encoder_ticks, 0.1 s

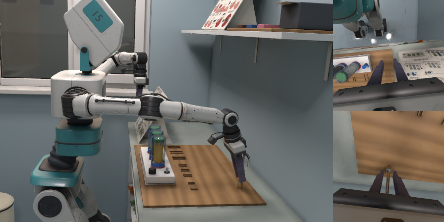R joints 96 27 -112 42 -70 63 9, 707 -293 64, 30 9 -95, -8 99 7, 32. L joints 136 62 -108 129 -60 94 70, 309 241 219, 0 0 -100, -8 100 0, 35. Torso joints 326. Base. Camera 252 -1618 619, 11 97 -22, 99 -10 5
3135,2350,774,2522,1246,2762,2145,32,3595,2750,815,3519,1370,3122,2841,35,326,0,0,2048

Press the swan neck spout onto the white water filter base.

3135,2350,774,2523,1246,2762,2146,0,3595,2750,815,3519,1370,3122,2841,35,326,0,0,2048
